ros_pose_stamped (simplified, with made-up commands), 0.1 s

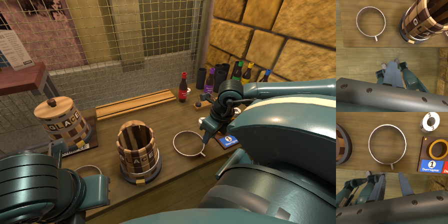R 246 -409 988, 12 0 -99, -3 -100 0, 32. L 294 -20 1049, 21 -16 -96, -52 -86 3, 0. Base. Head -43 41. Camera 90 -57 1423, 55 -51 -66, -68 -73 0
right_pose: {position: {x: 0.2462, y: -0.4086, z: 0.9875}, orientation: {x: -0.998, y: 0.013, z: -0.060, w: 0.001}}
right_gripper: {position: 0.0320}
left_pose: {position: {x: 0.2937, y: -0.0202, z: 1.0494}, orientation: {x: 0.955, y: -0.265, z: 0.123, w: 0.049}}
left_gripper: {position: 0.0000}
base: {forward: 0.0000, left: 0.0000, turn_left: 0.000}
head: {pan: -0.750, tilt: 0.719}

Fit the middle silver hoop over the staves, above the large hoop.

right_pose: {position: {x: 0.2476, y: -0.4085, z: 0.9305}, orientation: {x: -0.998, y: 0.012, z: -0.061, w: 0.000}}
left_pose: {position: {x: 0.2939, y: -0.0204, z: 1.0487}, orientation: {x: 0.955, y: -0.265, z: 0.122, w: 0.049}}
base: {forward: -0.0001, left: -0.0001, turn_left: 0.000}
head: {pan: -0.748, tilt: 0.720}
